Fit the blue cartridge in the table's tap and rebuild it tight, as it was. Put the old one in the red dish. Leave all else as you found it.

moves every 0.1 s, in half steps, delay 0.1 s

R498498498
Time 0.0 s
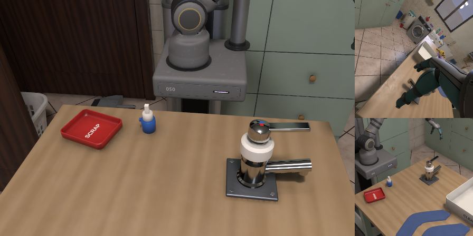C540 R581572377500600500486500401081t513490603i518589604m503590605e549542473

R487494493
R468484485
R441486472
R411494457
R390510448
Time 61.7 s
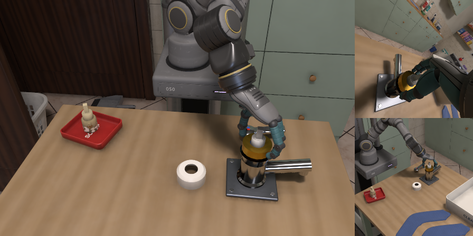C540 R533602354500600500563500422053t513505605i517571606m504571605e537543446

Rt500504500i500497500m500498500
R496502500t501519497i500490498m500494498
R496504500t503533492i499481495m500490496
R496504500500504500500t503536490i499478495m500487496
R496502498500520500500t503537489i499475494m500484496
R496502498500540500500
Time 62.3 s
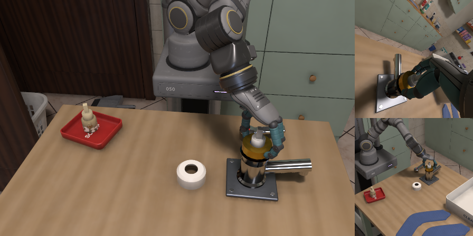C540 R533603354500600500561499421045t513510604i518567605m503568605e537543447

R496502498500556500500m501484496
R496502498500564500500t506537489
R496500498500494500500t510537489i498477494
Rt514538489i497478494m499483496
Rt516538489
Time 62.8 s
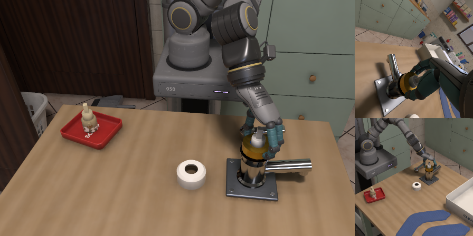C540 R534603354500600500538500407044t504510604i520565605m505569605e542544451

hold
hold
Rt509531492i498481496m499487497
R496498500t503512499i499493499m500495499
Rt500499500i500501500m500501500
Rt500499500i500501500
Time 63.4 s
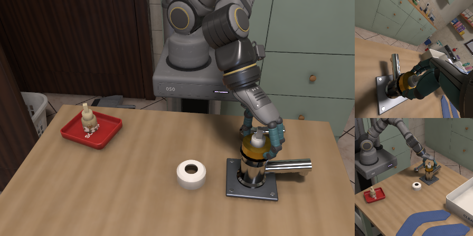C540 R533602354500600500550500414046t510509604i520567605m504569605e539543449

Rt500498500i500501500m500501500
R498494500t500498500i500501500m500502500
R498478500500502500500t501495500i500504500m500505500
R494460501500504500500t502492500i499511500m500511500
R480456500500508500500t502489500i498516500m500514500
R458466501500510500500t502487499i498515499m499514500
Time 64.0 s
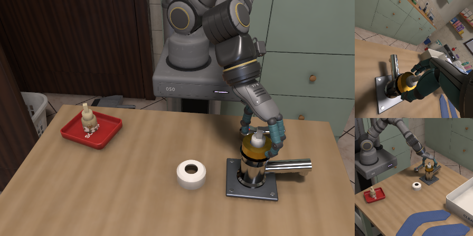C540 R533600354500600500549500413059t510503604i520573606m504575606e539542450

R430492504500512500500
R406516504500512498500
R392538506500512500500
R388550506502512500500
R398554505502512500500
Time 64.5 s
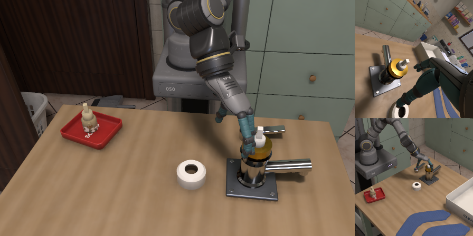C540 R516600355500600499541499409081t512490603i518588605m503589606e534541447

R414552505500512500500
R442554504500512500500
R466556502500512500500
R486558500500514500500
R494552501500512500500
